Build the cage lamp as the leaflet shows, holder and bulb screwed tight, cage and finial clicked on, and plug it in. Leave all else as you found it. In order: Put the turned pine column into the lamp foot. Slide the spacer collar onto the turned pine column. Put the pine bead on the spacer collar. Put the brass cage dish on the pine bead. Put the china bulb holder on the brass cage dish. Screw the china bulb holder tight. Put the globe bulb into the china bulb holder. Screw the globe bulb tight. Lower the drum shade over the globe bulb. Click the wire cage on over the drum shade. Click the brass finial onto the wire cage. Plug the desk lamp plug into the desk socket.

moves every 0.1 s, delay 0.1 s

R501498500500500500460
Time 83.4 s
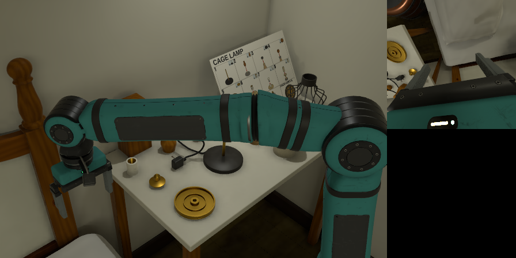C536 R438680418500600500426500433110

R501493500500500500460
R501484500500500500466
R504472506501500501500
R507463515501499502500
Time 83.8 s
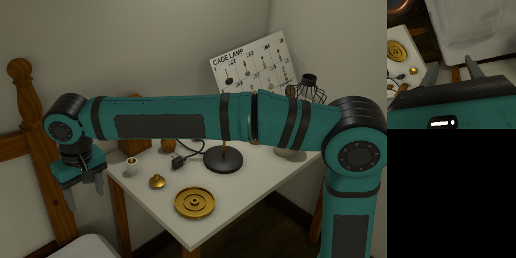C536 R438677418500600500426500433062

R512469531503498504500
R516486547504497505500
R520503559506497506500
R522511564506496507500
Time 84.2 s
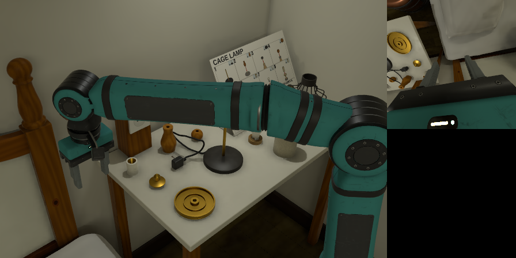C536 R441669429496600503427499431062

R523513565507496507500
R522514565507496508500
R522514566507497508500
R522514566507497508500
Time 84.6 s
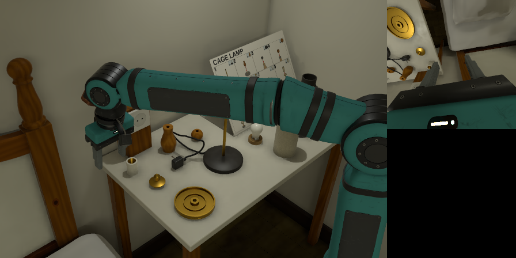C536 R449675454486598510431498428062

R522514566507496507500
R522514565507496507500
R522514565507496507500
R522514565507497508500
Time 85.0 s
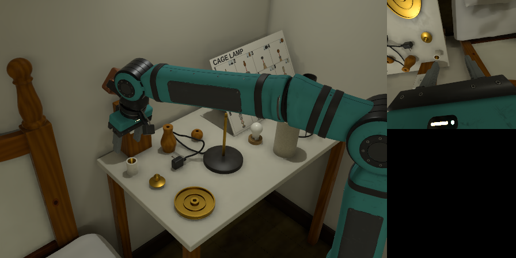C536 R456680476477596516435497424062

R522514565507497507500
R522514565507497507500
R522513565507496507500
R522514565507496508500
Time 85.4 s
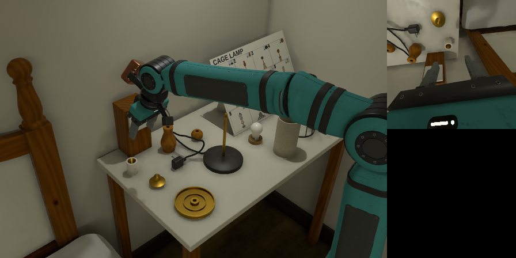C536 R462684496469593521438497422062

R522513565507496508500
R522514565507497508500
R522514565507497507500
R522514565507497507500
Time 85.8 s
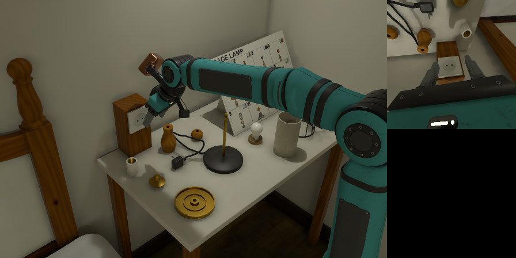C536 R470690520459587527442498419062

R520519559506497506500
R517528549506497506500
R511533533
R506532517
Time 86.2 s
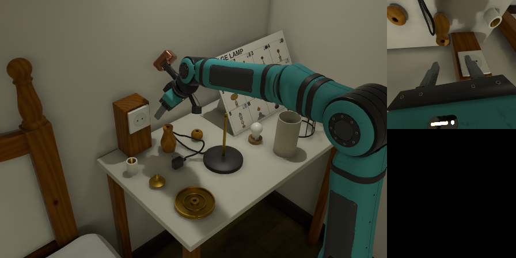C536 R476698538452582530445499416062

R502521506
R501511500
hold
hold
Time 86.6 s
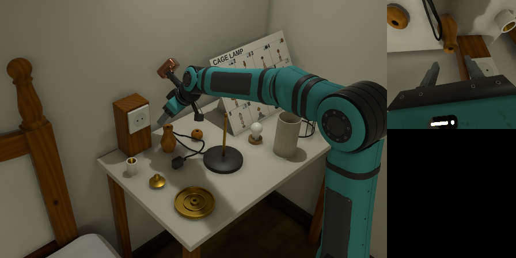C536 R477704540452582531445499416062

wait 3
R501498499
hold
hold
R500498499
hold
hold
R501499499
R501504497
R501511495
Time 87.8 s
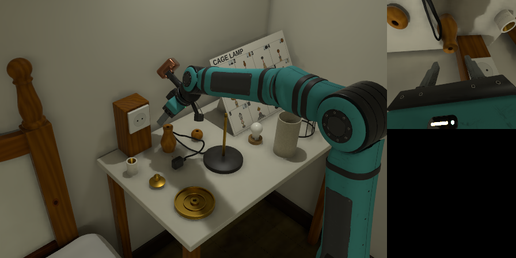C536 R477704540452582531445500416062

R501519494
R501524495
R501524497
R501519499
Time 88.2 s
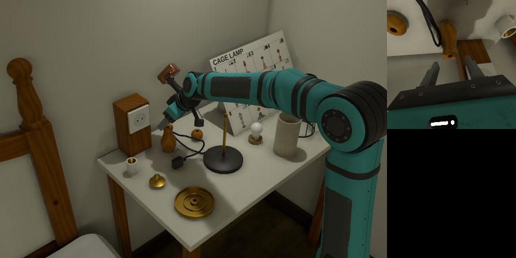C536 R477709538452582531445500416062

R501511499
R501504499
hold
hold
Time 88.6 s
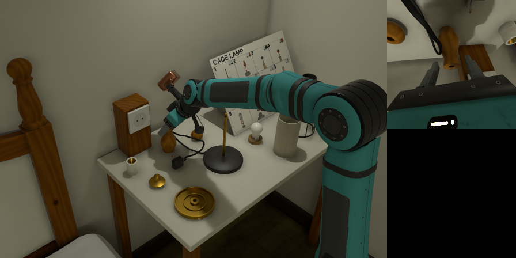C536 R477715538452582531445500416062

hold
R500498499500500500460
R500498499500500500460
R500498499500500500460
R501499500501500500461
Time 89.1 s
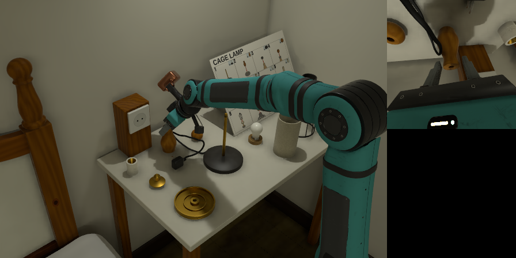C536 R477715538452582531445499416033

hold
hold
R497497497500500500500
R491493493
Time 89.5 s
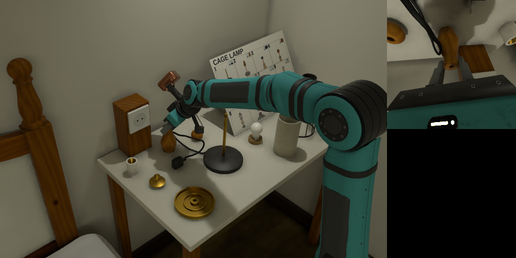C536 R477715538452582531445500416033

R487481491
R488465492
R493448494
R499438497500501501500
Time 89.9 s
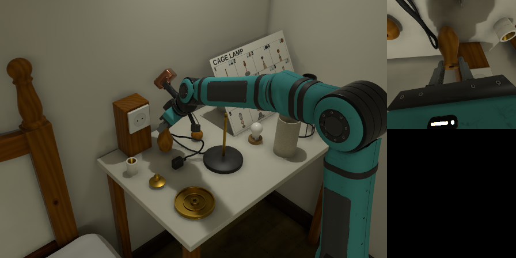C536 R473710536452582531445500416033

R506433498500506501500
R516433497500515501500
R528440495500525500500
R538452493501534500500
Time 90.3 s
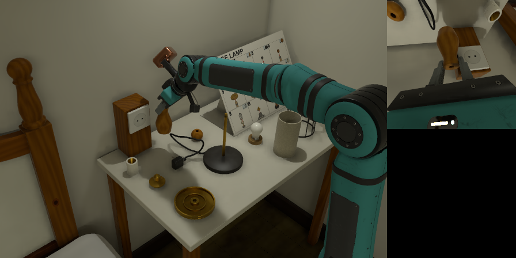C536 R476686535455582535437499422033

R545463492501539499500
R548471491501542499500
R549474491500543499500
R550476490500544499500
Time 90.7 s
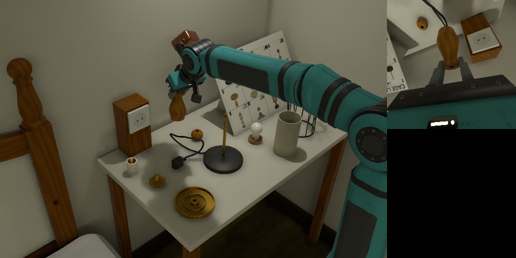C536 R490674532475582552410499457033

R550476489500544499500
R550477488500543499500
R550476487500543499500
R551477487500543499500
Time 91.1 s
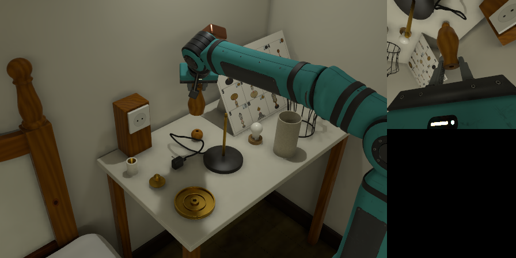C536 R505667530499582557400499500033

R549478486500543499500
R547481486500541499500
R538491487499534499500
R525504491499522499500
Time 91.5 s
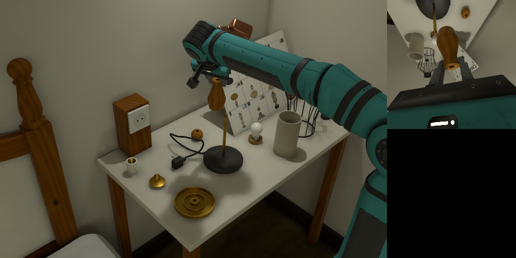C536 R522659525526582551412498548033

R513512495499511499500
hold
R502504499
hold
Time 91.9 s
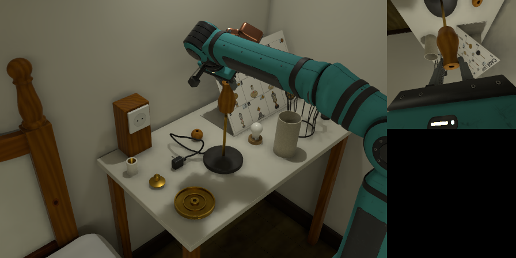C536 R528661523537582544424499564033

hold
hold
R500504499
R501510498
R501515498
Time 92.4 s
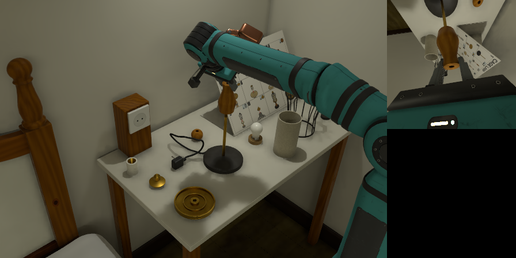C536 R528662523537582544423499564033

R501518499
R500526499
R500537499
R500549499
